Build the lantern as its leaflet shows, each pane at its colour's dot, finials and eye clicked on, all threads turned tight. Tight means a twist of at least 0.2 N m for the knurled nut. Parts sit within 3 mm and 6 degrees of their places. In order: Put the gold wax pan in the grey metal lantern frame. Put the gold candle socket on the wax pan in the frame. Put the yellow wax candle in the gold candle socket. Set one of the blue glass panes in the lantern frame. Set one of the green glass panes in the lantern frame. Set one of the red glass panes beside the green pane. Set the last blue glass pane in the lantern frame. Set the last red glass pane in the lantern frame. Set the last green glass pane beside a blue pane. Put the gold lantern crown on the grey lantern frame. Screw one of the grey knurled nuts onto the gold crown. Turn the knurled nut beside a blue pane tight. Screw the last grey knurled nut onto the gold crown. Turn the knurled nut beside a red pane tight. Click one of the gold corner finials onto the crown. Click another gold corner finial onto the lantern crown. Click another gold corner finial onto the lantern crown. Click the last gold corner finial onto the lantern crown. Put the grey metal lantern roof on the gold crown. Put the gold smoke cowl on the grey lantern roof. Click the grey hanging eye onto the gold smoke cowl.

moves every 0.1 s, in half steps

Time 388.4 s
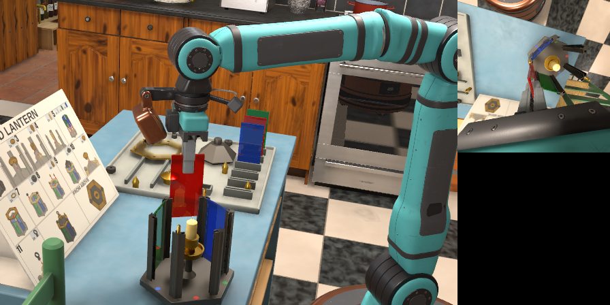C524 R489632517501600500526500403004

R502616501499500502500
R502604501
R502582501
R502556501
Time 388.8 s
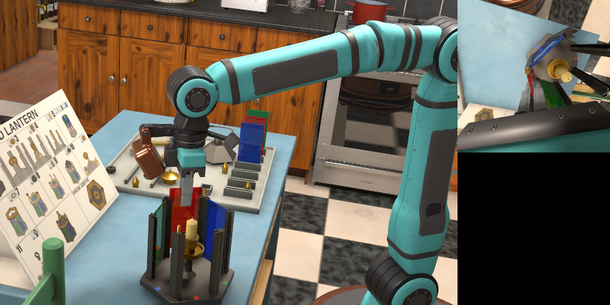C524 R489649517500600500526500403004

R502536501
R502522501
R502510501
hold
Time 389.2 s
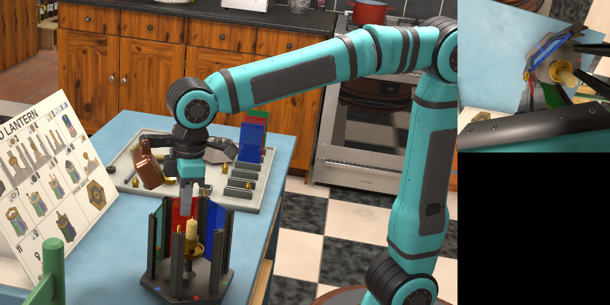C524 R489653517500600500526500403004

hold
hold
R502498501500500500511
hold
hold
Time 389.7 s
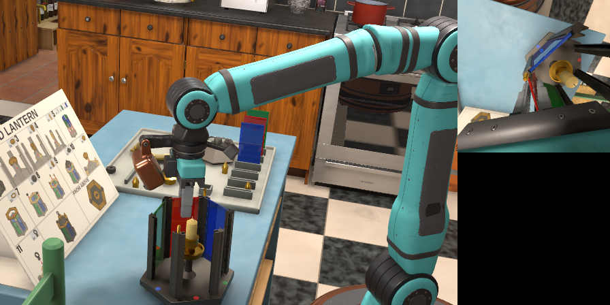C524 R489653517500600500526500403015

hold
hold
hold
hold
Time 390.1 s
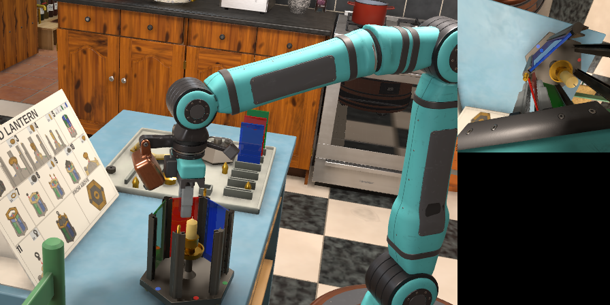C524 R489653517500600500526500403015

R501480502
R501460502
R502430501
R503410503
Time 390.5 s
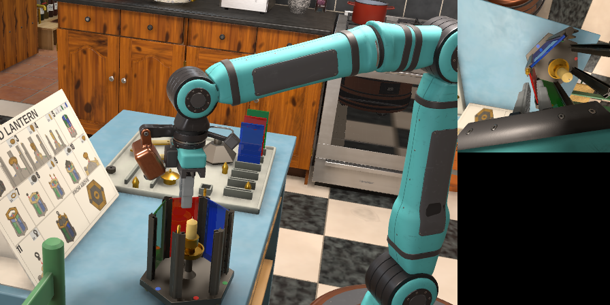C524 R489646517500600500526500403015

R507396519
R514396541500504500512
R524418573500506500500
R534448600500510500500
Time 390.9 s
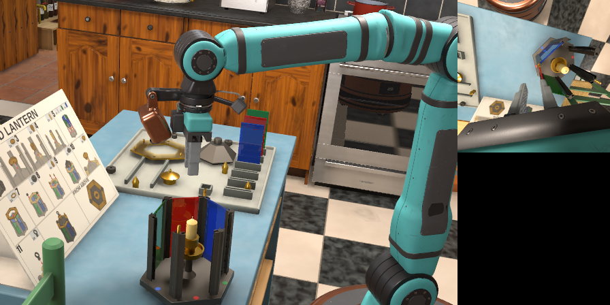C524 R491630525500600500524500403027

R538476619500512500500
R539494629500514500500
R541502632502514500500
R541506632502512500500
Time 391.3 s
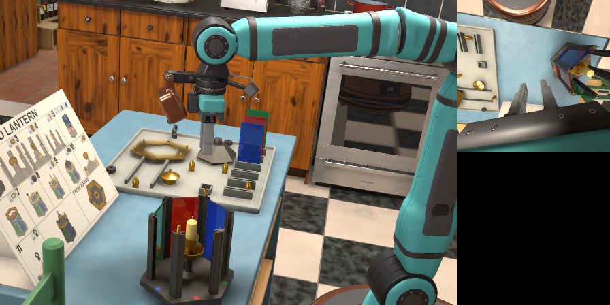C524 R497629546500600499516499401027

R542506631502512500500
R542508630502512498500
R540508631502514498500
R541508630502514500500
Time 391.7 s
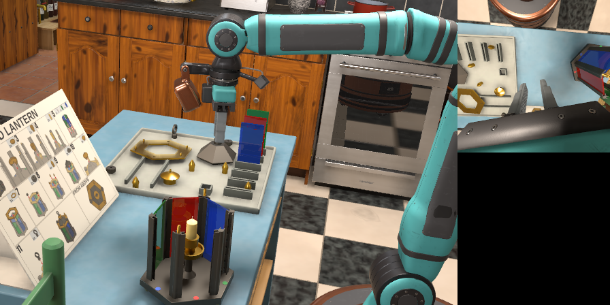C524 R504631568500600499509499400027

R541506631502514500500
R542506632502512500500
R542508631502512500500
R541508632502512500500
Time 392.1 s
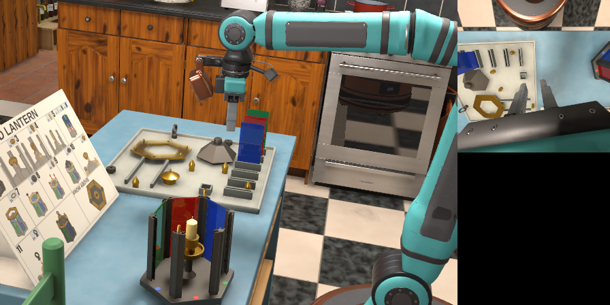C524 R511632589500600499501499400027

R541506631502514500500
R541506632502514500500
R542506631502514500500
R543506631504512500500
